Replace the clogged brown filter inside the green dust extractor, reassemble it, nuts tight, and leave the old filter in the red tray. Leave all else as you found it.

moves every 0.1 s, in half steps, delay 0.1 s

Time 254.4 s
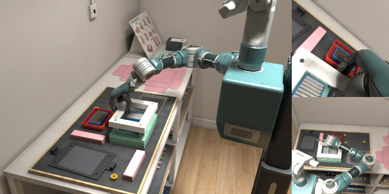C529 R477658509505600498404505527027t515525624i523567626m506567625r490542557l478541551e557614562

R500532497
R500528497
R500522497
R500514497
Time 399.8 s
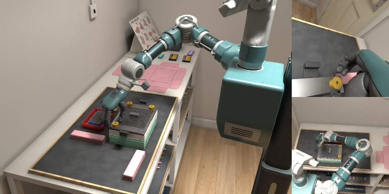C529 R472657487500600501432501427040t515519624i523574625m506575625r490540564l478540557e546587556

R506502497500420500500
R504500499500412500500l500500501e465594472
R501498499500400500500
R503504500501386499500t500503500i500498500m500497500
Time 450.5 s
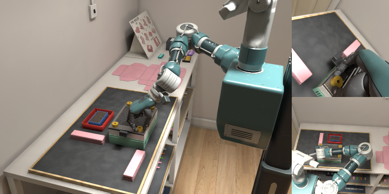C529 R497658480500600500400500506018t514529624i524562626m506561625r490542556l478542551e548588557

R502500496501590501500e428514439
R502500496501554501500t504516496i499492498m500494498r500501500
R501498499501516499500t503506499i500497499m500497499
R500496497501484499500t501499500i500501500m500499500r500499500
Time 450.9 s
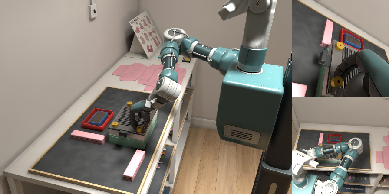C529 R497658480499600500417499556018t513529624i524562626m506562625r490542556l478542551e533591545

R500494497501442499500t501499500m500501500r500499500e544484541
R500494497501406499500t501499500i500502500m500502500
R501496499501392499500t500499500i500503500m500502500e593482572
R500498500501394499500t500497500i500505500m500504500l500500501
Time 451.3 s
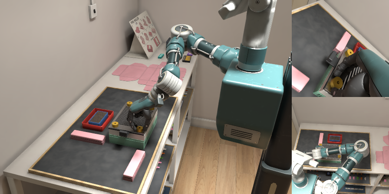C529 R497657480500600501400500500023t514526625i524564626m506564625r490542556l478542551e547588556

R499498499500406500500t500491500i500511500m500510500r500498503l500499503e565470537
R499498496499422499500t501493500r500499506
R502500496499434499500t501496500r500499505l501498506
R502500496499440499500l500499504
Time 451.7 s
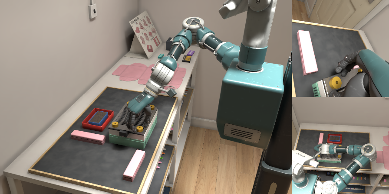C529 R497657480500600501419501442040t515519625i524574626m506574625r490540561l478540554e556582561

R503500497500440500500r500500502l500500503
R502500496500440500500r500500502l500500502
R502500496500442500500r500500502e498550510
R502498496500442500500r500500502e497586514
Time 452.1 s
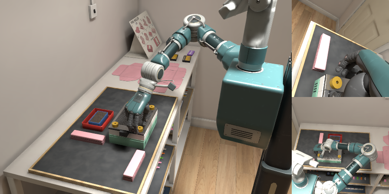C529 R497657480500600501446500416041t515519625i524575626m506574625r490540563l478540558e556580561

R504500499500432500500r500500502l501500501e490602507
R504502499500412500500r500500502
R504502499500396500500e447578467
R500500497500386500500
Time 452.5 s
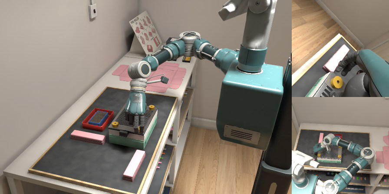C529 R497657480499600500511500401041t515519625i524575626m506574625r490540566l479539559e549602559

R500502500501380499500t500505500i500495500m500496500e417520435
R501502499501380499500t500506500i500494500m500495500
R501502499503380500500t500506500i500494500m500495500e422494423
R500504497503380500500t500505500i500494500m500495500e432480422
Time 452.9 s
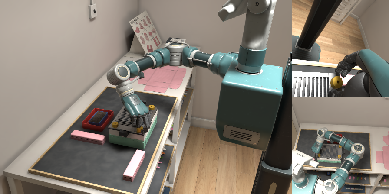C529 R497658480500600499585500447030t515524625i524569626m506569625r490540566l479540559e533605545

R499504499503394500500t500505500i500494500m500495500e444454432
R500504500503440500500t500505500i500494500m501495500
R501500501504480502500t499505500i500494500m501495500
Rt499500500i500499500m500495500
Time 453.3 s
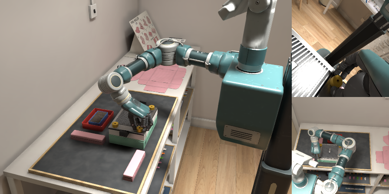C529 R497658480500600499600500493021t516528625i524564626m506564625r490540566l479540559e526599536

Rt500503499i499497499m500499500
Rt501510497i499495498m500497498r500500499l500500499
R500502497500508500500t502516496i499492498m500495498r500500497l500500497
R500500497500546500500t502514496i499493498m500494497e515500524
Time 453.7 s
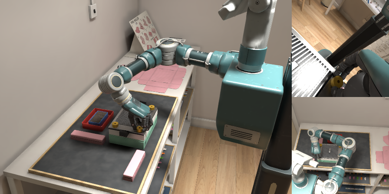C529 R497658480500600500600500491019t515529624i524562626m507563625r490540565l479540558e526599536

R501500499500588500500t502514496r500500497
R503500497500606500500t502515495i498492497m499493497r500500497l501501498e553504565
R503500497500610500500t502517495i498491497m499492497l501501498
R503500497501610501500t503518495r500500497l500501498e572496570
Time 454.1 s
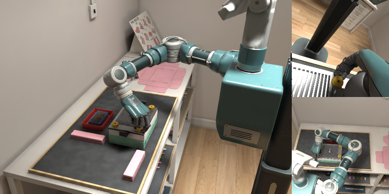C529 R497658480500600501569500427018t514529624i524561625m506563625r490540561l479540555e536600548

R502500496500610503500r500500497l500500498
R502500496500610503500t504518495l500500498e575482556
R502500496499608501500r500501498l500500498
R500498494499592501500e552450528
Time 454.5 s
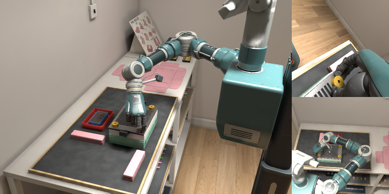C529 R497658480500600501494501400018t514529624i524561625m506563625r491540558l479541553e551596560

R500500497500576503500
R500500497501570501500r499501499l500501499e521438502
R500500497501566501500e514454500
R500500497501564501500e511496506
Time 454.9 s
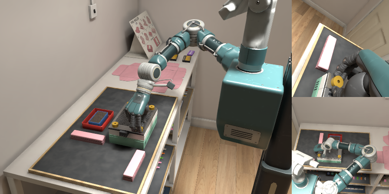C529 R497658480500600501443501418018t515529624i524561625m506562625r490541557l478541551e556584562

R501502499500564500500r500501499e511540514
R501502499499558501500e505554509
R500502500500546503500
R500502500501532501500
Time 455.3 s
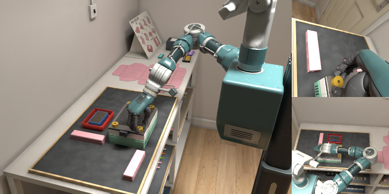C529 R497658480500600500415500447018t514530624i524562625m506563625r490542556l478542551e557591563

R499502499500516500500t506518494m500491496r500501499
hold
hold
hold
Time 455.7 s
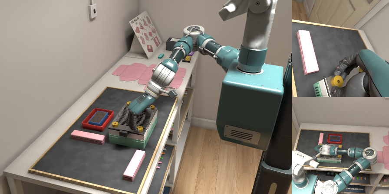C529 R497658480500600500412500453018t515529624i524562625m506563625r490543556l478542551e557592563

R500500497501544499500e483540497
R499500499500586500500
R499500499500582503500
R499498499501554501500
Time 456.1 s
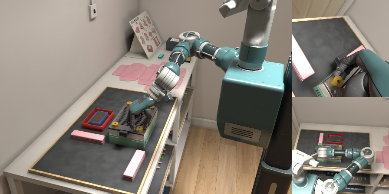C529 R497658480500600500401500489018t514529624i524561625m506563625r490543556l478542551e552598561

R500500500501528501500
R500500500
Rt508519495
hold
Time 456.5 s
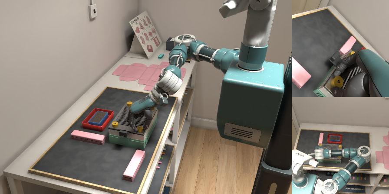C529 R497658480499600500400499507018t513529624i524561625m507563625r490543556l478542551e547601558

R500500500501502499500
R500500500501536499500
R500500500500582500500t509519494e432520443
R500500497501586501500
R500500497503556500500e455504458
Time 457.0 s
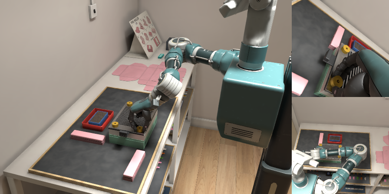C529 R497658480499600500412500548017t513529624i524561625m506563625r490543556l478542551e537604549

R501500499501528499500
Rt511519494
hold
hold
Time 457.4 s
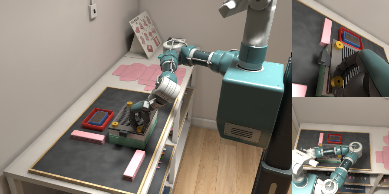C529 R497658480500600500419500558017t513529624i524561625m507563625r490543556l478542551e534604546

R500496500e499484499
R500494500e499472501
R501494499
hold
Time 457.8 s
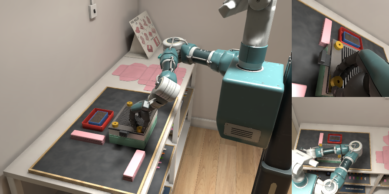C529 R497658480500600500418500558018t515529624i524561625m507563625r490543556l478542551e534601546

hold
Rt505510498i499495499m499496499
Rt499500500i500499500m500499500
Rt500499500i500501500m500501500
R500496497t500499500i500502500m500502500
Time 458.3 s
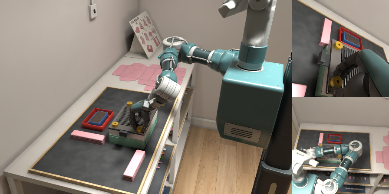C529 R497658480500600500419500558020t514528625i525562626m506563625r490543556l478542551e533600546

Rt501499499i500502499m500502499
Rt500498500i500503500m500503500
Rt501492500i499509500m500508500r500499504l500498502
Rt500493500i499509500r500499503l501497503
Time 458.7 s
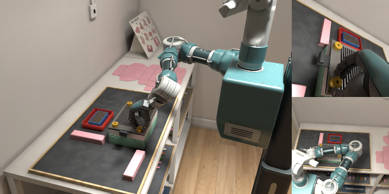C529 R497657480500600500419500559025t515526624i525565625m506566625r490543556l478542551e533600546

Rt500496500r500498507l500498505
Rr500499504
Rl500500502
Rr500500502l501500502
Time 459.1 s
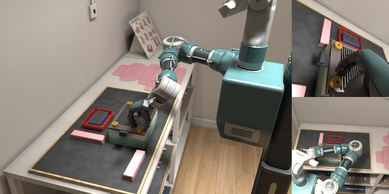C529 R497657480500600500419500559038t515520625i524573625m506573625r490541562l478539556e533600546

R501494499
R501482499r500500502e500478503
R499472499500498500500t500495500i500505500m500506500r500500502l500500502
R493470498500492500500
R482474501500482500500
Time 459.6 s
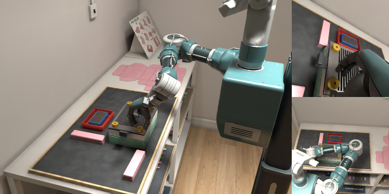C529 R497654480500600500419500558040t515520625i524574625m506574625r490541564l479539558e533597546

R469478505501468501500m500501500r500499501e526476525
R455484507500454500500e537478534
R443490510500442500500
R436496511500434500500
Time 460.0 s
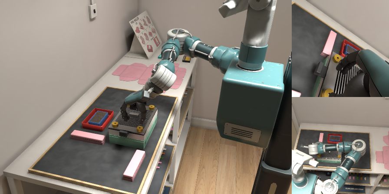C529 R489649482500600500405500533048t515515625i524578625m506578625r490540566l479539559e541592552

R435498512500432500500
R436500511500432500500e525500518
R436500511500432500500
R436500511500434500500
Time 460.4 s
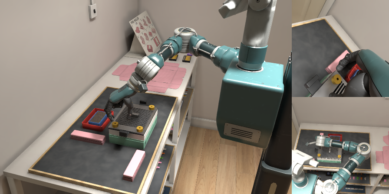C529 R476649485501600501401501489048t515515625i524578625m506578625r490540566l479539559e545592556

R436502511497434500500
R436512511499436501500
R437532510499436501500
R440550510500436500500
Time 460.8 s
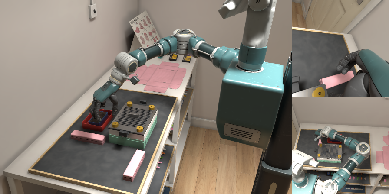C529 R460651488500600501421501438048t515515625i524578625m506578625r490540566l479539559e541598553

R439556511501436501500
R443554510500440503500
R455550507499450501500
R466542505501462501500
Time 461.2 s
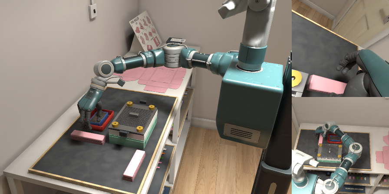C529 R447663491500600500456500410048t515515625i524578625m506578625r490540566l479539559e529611540

R479534504501474501500
R490524501501484501500
R497512500
hold
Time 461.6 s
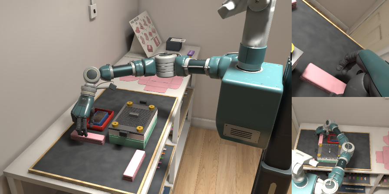C529 R443670491500600500473500404048t515515625i524578625m506578625r490540566l479539559e525614532

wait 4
R501498499
hold
R501498499
R501498499
hold
hold
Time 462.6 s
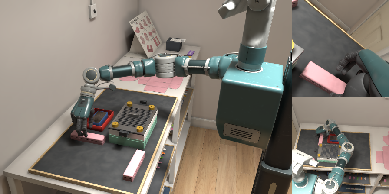C529 R442670492500600501472501404048t515515625i524578625m506578625r490540566l479539559e525614533

R502506496
R502516496e493504490
R502524496500498500500e497506489
R503526497t500503500i500498500m500498500
R503524497t501506500
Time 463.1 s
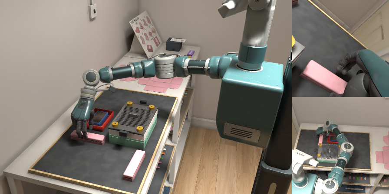C529 R442673492500600501473500404048t515515625i524578625m506578625r490540566l479539559e525615531

R502516496t500502500
R502508496t500506499i499497500m500497500
Rt500499500i500499500m500499500
hold
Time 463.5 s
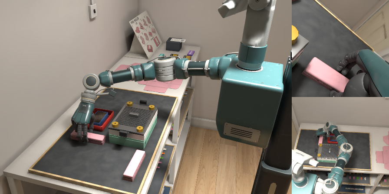C529 R442677491500600500473500404041t515520624i524576625m506576625r490540566l479539559e525617531

Rt500503500i500496500m500496500
Ri500495500m500495500
Rt500505500i500495500m500495500
Rt500499500i500495500m500495500
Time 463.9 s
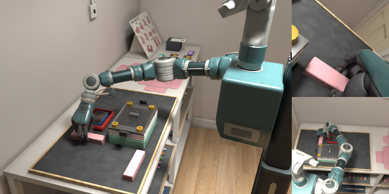C529 R442677492500600500473500404034t515522625i524571626m506571625r490540566l479539559e525617531

Rt500504499i500498499m500498499
Rt501513497i499495499m500495498r500501498l500501498
Rt502523494i499492498m500493497r500500497l501500497
Rt502523494i499490498m500491497l501501497
R503496497t502522494i499488497m499489497r500500497l501501498
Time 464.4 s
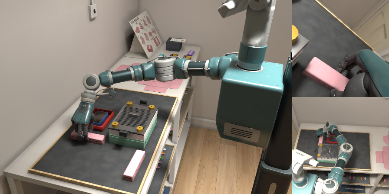C529 R442677492500600501473500404031t515524624i524570625m507570625r490540564l479539557e525617531

R503490497r500500497l500500498
R501480499l500500498
R500470497r500500497l500500498
R502472496
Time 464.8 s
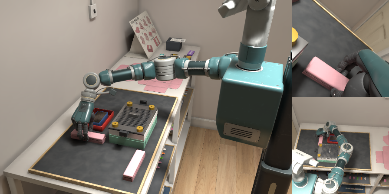C529 R442675492500600501473500404031t515524624i524570625m506570625r491540561l479540555e525616531

R503484497r500501497l500501498
hold
hold
Rr499501498l500501498
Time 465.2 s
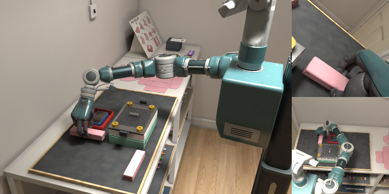C529 R443671492500600501473500404031t515524624i524570625m506570625r491541558l479541552e525614532

R502492496
R502478496
R501458499t501522494r500502499
R501440499
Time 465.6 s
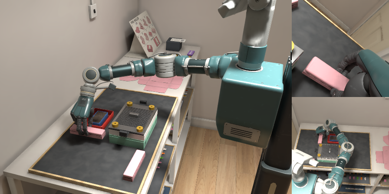C529 R442668491500600500473500404031t515524624i524570625m506570625r490542556l478542551e525613532

R513426496e505460517
R536416491e519454537
R563424488e538466555
R584448484e552478564
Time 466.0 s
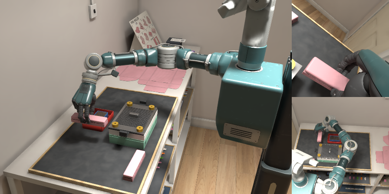C529 R447652490499600501473500404031t515524624i524570625m506570625r490543556l478542551e527605538

R595474482e555490561
R594492480e556498554
R587500481e550502544
R577502482e546502537
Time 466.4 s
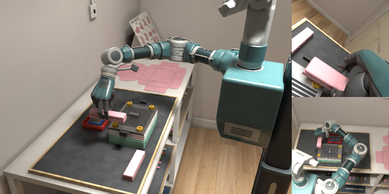C529 R469647487499600500473500404031t515524624i524570625m506570625r490543556l478542550e542602553

R568502485499498499500e539502529
R557504487e533502524
R544508489e524504516
R531512490e515502510
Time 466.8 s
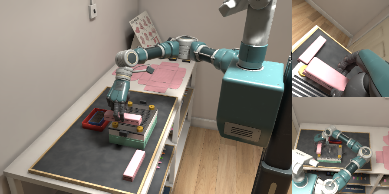C529 R481648485500600500474500404031t515524624i524570625m506570625r490543556l478542550e548602558

R520514492e513508507
R510512496e506508503
R504508499
hold
